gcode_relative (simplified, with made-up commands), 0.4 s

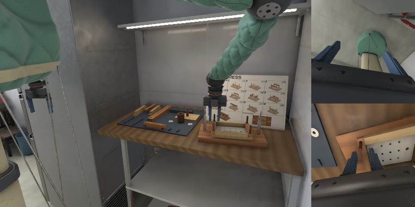R 579 -654 883, 0 0 -100, -5 -100 0, 30. L 366 228 965, 0 0 -100, 0 -100 0, 110. Base. Camera -425 -631 1265, 92 27 -28, 26 -96 -5

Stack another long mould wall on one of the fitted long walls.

T1 G91 G1 X19.2 Y35.0 Z53.8 A0.0 B0.0 C-0.5 S30.3
T2 G91 G1 X-0.6 Y0.2 Z0.2
